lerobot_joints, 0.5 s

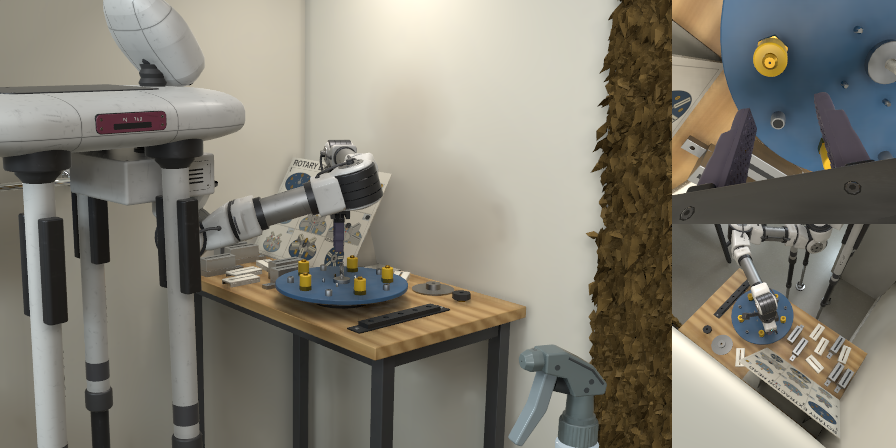R joints 51 106 -84 106 -73 92 -83, 714 29 112, 0 -1 -100, -66 -75 1, 47. Torso joints 590. Base. Camera -824 -1472 595, 70 69 -20, 70 -71 1
{"j1.pos": 51.3, "j2.pos": 106.5, "j3.pos": -83.8, "j4.pos": 105.7, "j5.pos": -72.6, "j6.pos": 91.7, "j7.pos": -83.1, "grip.pos": 43, "t1.pos": 590.3, "forward.pos": 0.0, "left.pos": 0.0, "turn_left.pos": 0.0}

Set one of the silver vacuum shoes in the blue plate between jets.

{"j1.pos": 34.3, "j2.pos": 104.3, "j3.pos": -84.8, "j4.pos": 104.0, "j5.pos": -75.0, "j6.pos": 91.1, "j7.pos": -97.2, "grip.pos": 43, "t1.pos": 590.3, "forward.pos": -0.1, "left.pos": -0.1, "turn_left.pos": 0.0}
